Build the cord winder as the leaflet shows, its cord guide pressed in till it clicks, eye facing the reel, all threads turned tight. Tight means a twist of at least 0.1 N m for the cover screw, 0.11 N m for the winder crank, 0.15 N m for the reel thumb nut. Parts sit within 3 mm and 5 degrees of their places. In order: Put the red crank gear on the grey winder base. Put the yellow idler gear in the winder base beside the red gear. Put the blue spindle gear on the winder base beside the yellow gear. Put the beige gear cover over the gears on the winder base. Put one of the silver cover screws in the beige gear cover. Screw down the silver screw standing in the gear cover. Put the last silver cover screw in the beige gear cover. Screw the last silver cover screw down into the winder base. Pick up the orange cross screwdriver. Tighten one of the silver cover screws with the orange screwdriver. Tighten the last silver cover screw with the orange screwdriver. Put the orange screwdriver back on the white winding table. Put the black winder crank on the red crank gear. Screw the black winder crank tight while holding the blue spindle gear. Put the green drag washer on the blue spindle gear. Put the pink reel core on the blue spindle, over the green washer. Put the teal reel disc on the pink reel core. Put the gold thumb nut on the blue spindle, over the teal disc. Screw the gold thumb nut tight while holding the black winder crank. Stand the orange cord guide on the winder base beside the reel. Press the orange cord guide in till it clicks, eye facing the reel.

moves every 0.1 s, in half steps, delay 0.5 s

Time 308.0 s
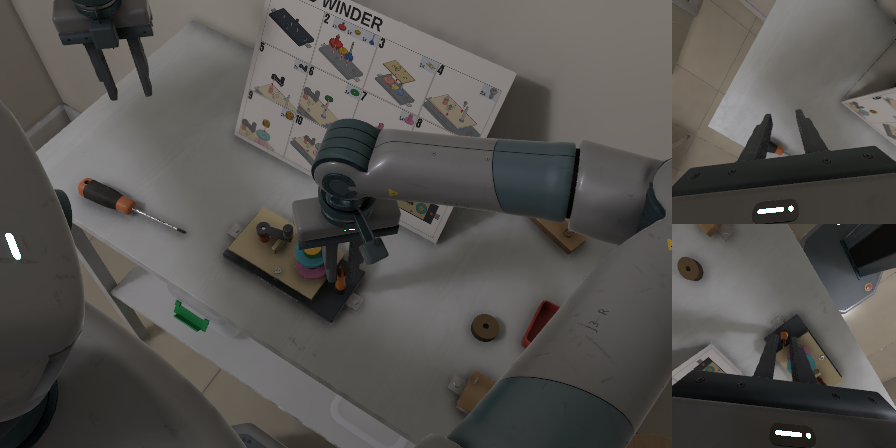C557 R505694352500600500402500479010e581607320 L417682428500600500598501520044e340598395

R500498497500512500500
R500498497500524500500
R500498497500534500500
R500498497500540500500
R500498497500542500500
R500498497500544500500
R500498497500544500500
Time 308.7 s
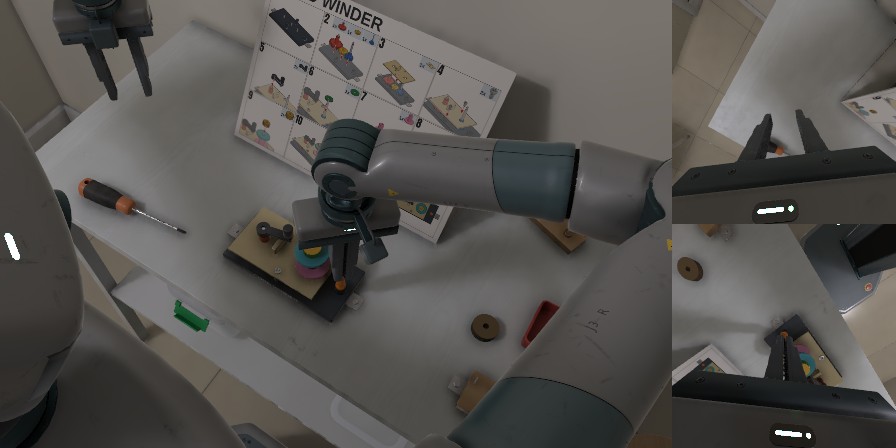C557 R505694352500600500402500482003e581607320 L417682428500600500598500520044e340598395

R500498497500544500500
R502498499500544500500
R502498499502544499500
R500500497502544499500
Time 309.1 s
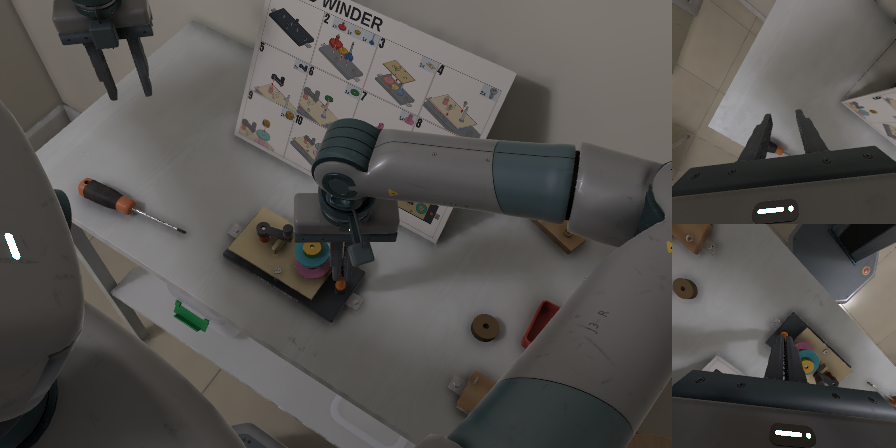C557 R505694352500600500400500503003e581608319 L417682428500600500598501520044e340598395

R500500497502542499500
R500500497500538500500
R500502497500532500500
R500506497500522500500
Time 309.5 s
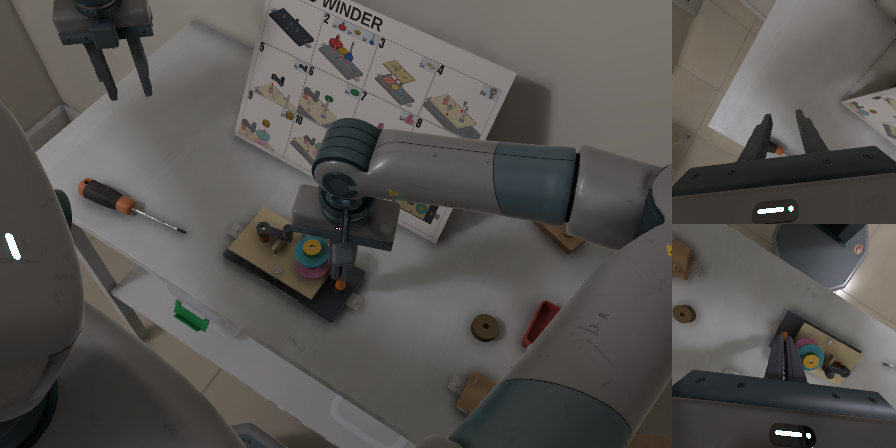C557 R505694352500600499404500527003e581609319 L417682428500600500598500520044e340598395

R500510497
R500514497
R500518497
R502522499
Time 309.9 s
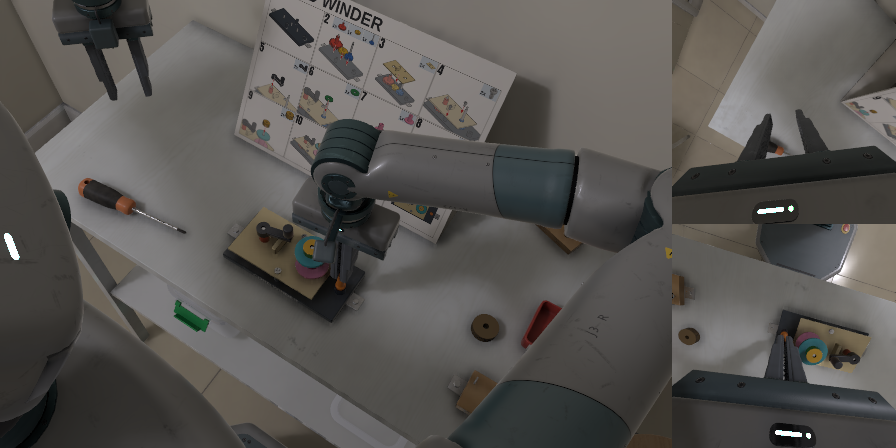C557 R505694352500600500412500548003e581611319 L417682428500600500598500520044e340598395

R502524499
R502528499
R502532499
hold
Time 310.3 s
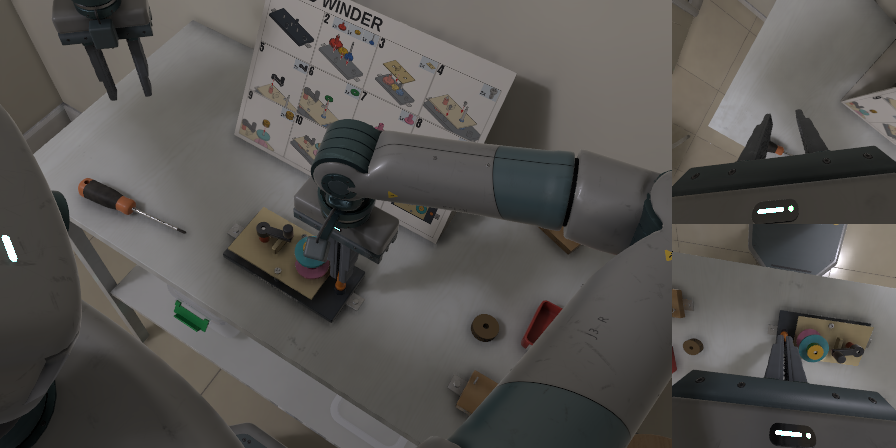C557 R505694352500600500416500554003e581611319 L417682428500600500598500520044e340597395

hold
hold
R502526499e497512502
R503520498e500508500
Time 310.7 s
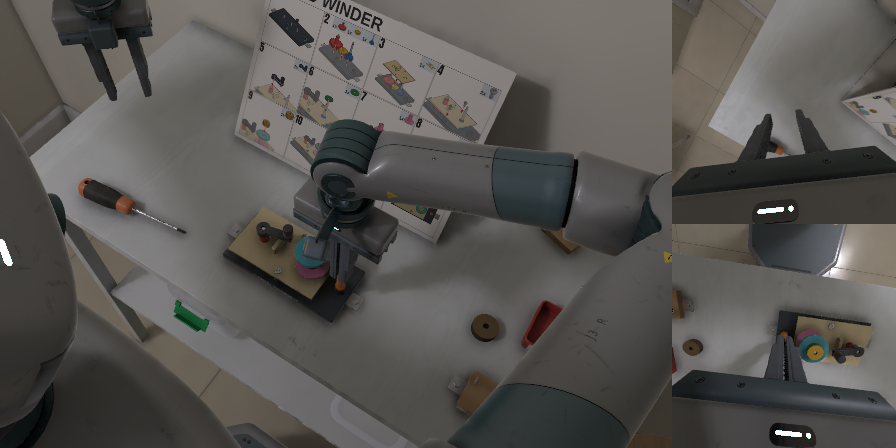C557 R505695352500600500416500554003e581611319 L417682428500600500598500520044e341597395

R502514499e498504501
R502506499 Le500502500
R502500499
R500494497
hold
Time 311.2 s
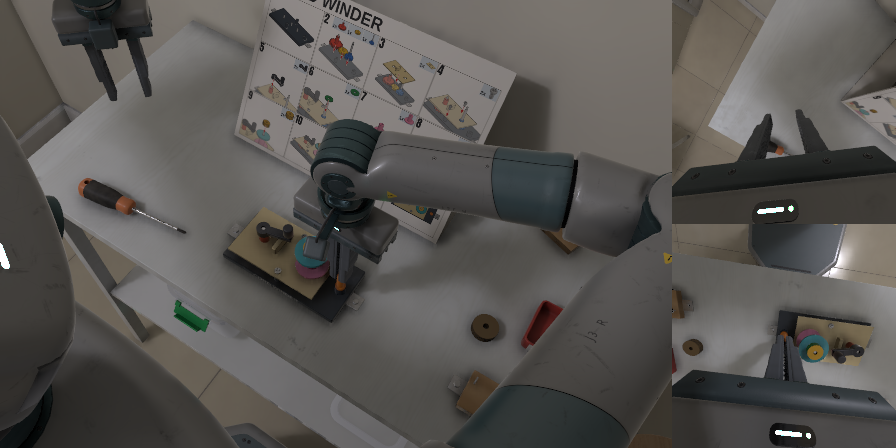C557 R505695352500600500416500554003e581611319 L417682428500600500598500520044e341597395

hold
hold
hold
hold
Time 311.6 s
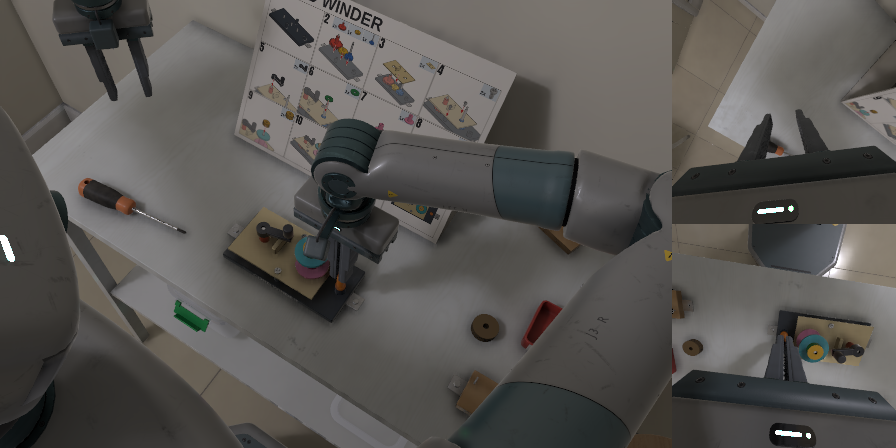C557 R505695352500600499416500554003e581611319 L417682428500600500598501520044e341598395

R502494499500500500515
hold
hold
hold
R500500497
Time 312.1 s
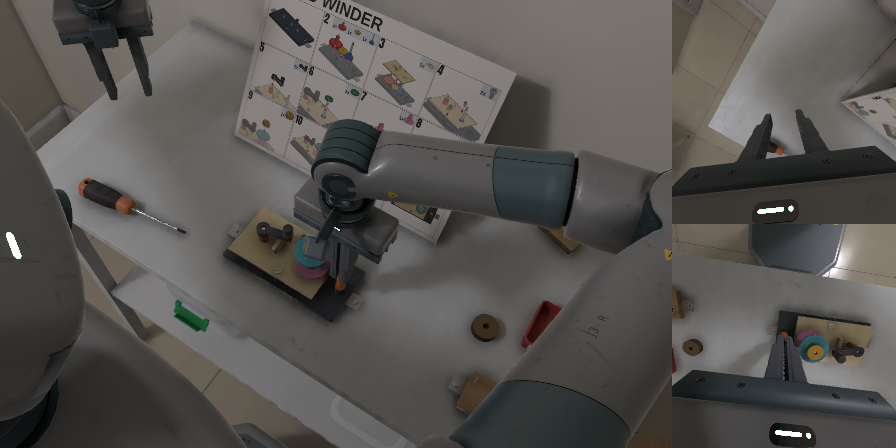C557 R505695352500600500416500554003e581611319 L417682428500600500598500520044e340597395

hold
R500486497
R502466496
R522444489500500500503e518456480
R557430477
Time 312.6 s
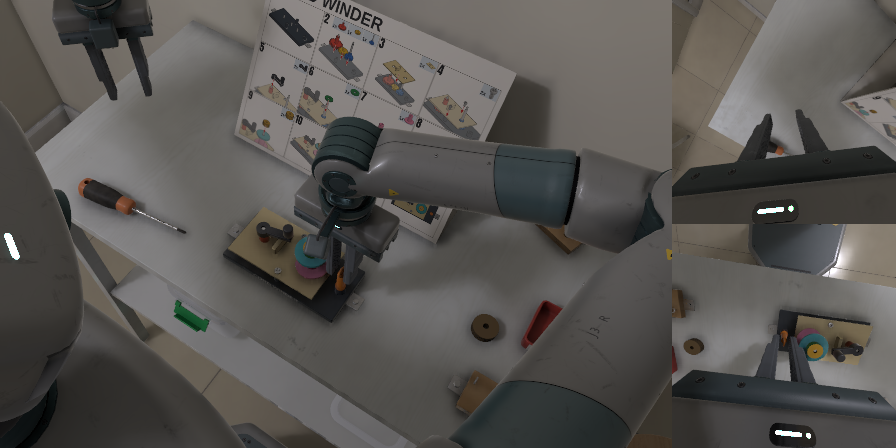C557 R505694352500600500416500554018e581610319 L417682428500600500598501520044e340597395

R596430462500500500523
R625438452
R642454444
R649466444500500500500e584480355
R651476443e577486348
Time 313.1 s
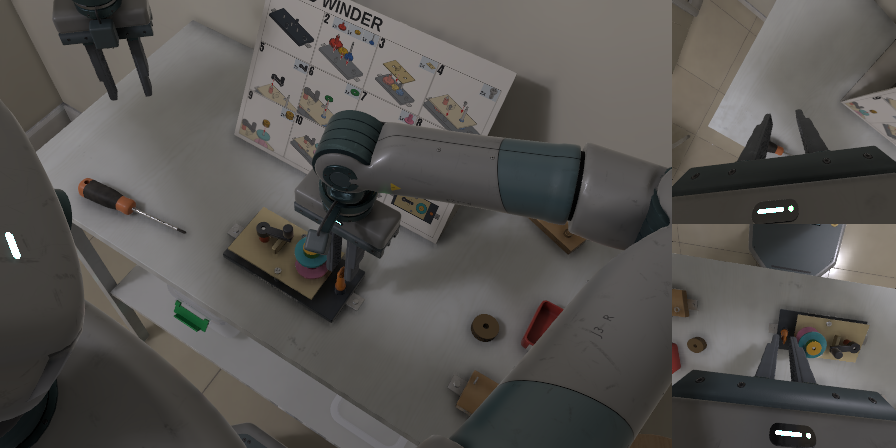C557 R506689352500600500416500554021e584605316 L417682428500600500598500520044e340598395

R652482442e567494345
R654490441e556500346
R656496440e545508349
R652504442e535514355
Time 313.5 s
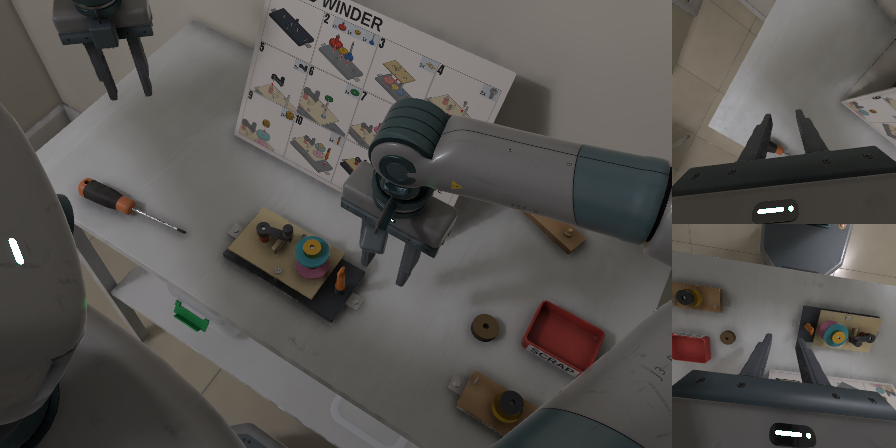C557 R528679344500600500416500554044e598600296 L417682428500600500598500520044e340598395

R648512443e525516368
R628520449e517520388
R600526462e510518417
R565526474e504516453
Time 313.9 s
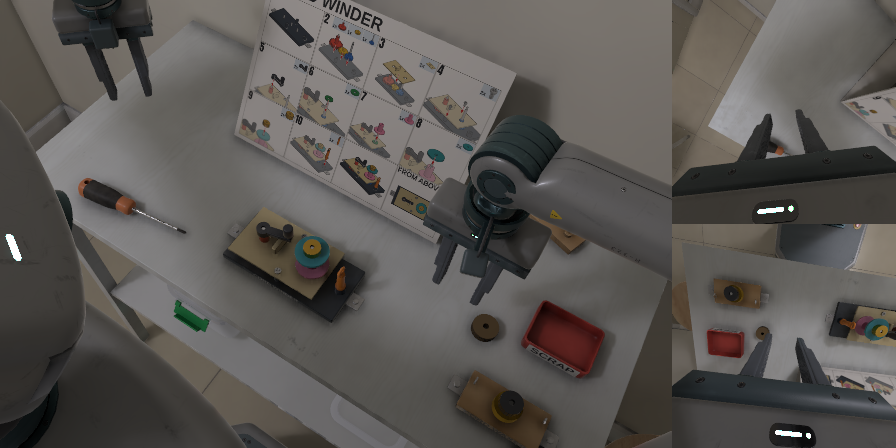C557 R549677337500600500416500554044e608599272 L417682428500600500598500520044e340597395

R534518486
hold
R505500497
hold
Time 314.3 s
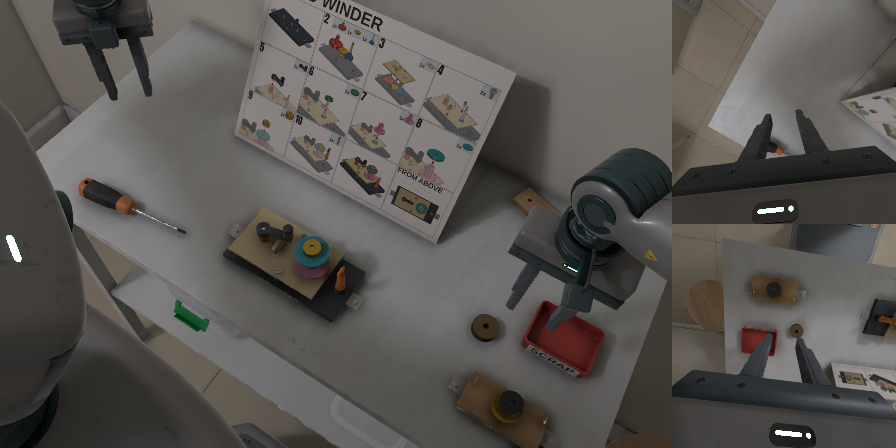C557 R573680328499600500416499554044e611602252 L417682428500600500598501520044e340597395

hold
hold
hold
hold
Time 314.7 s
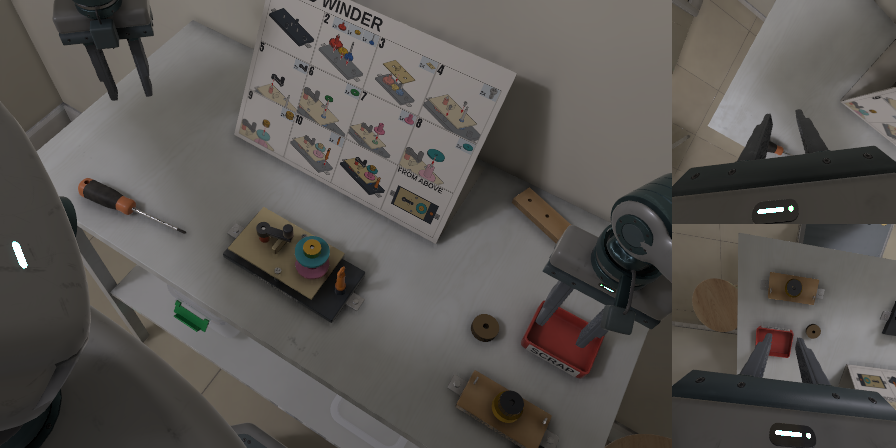C557 R578682327500600500416500554044e611603249 L417682428500600500598500520044e340598395

hold
hold
hold
hold
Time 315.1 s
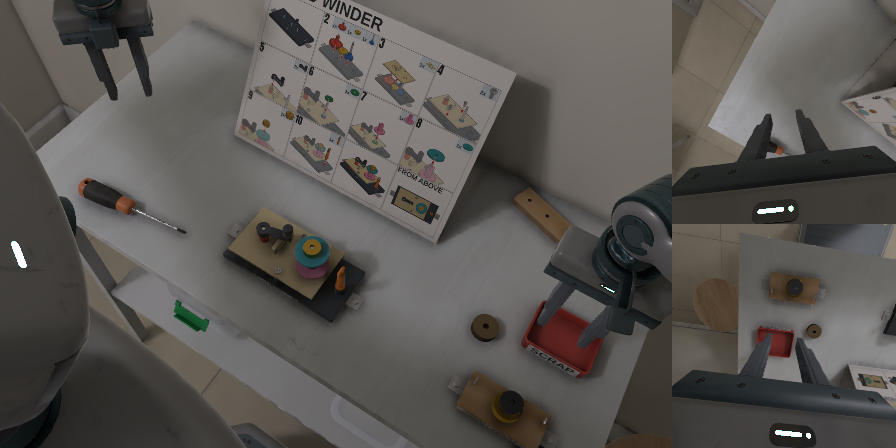C557 R578682326500600500416500554044e611603249 L417682428499600500598501520044e340598395

hold
hold
hold
hold
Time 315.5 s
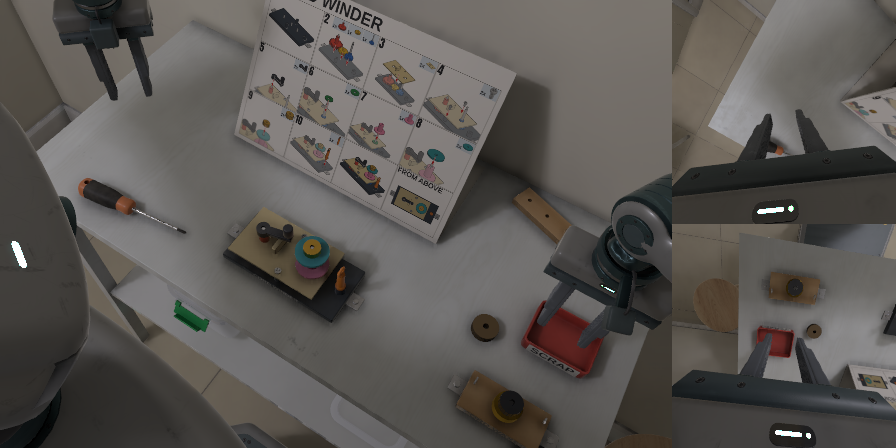C557 R578682326500600500416500554044e611603249 L417682428499600500598501520044e340598395

done
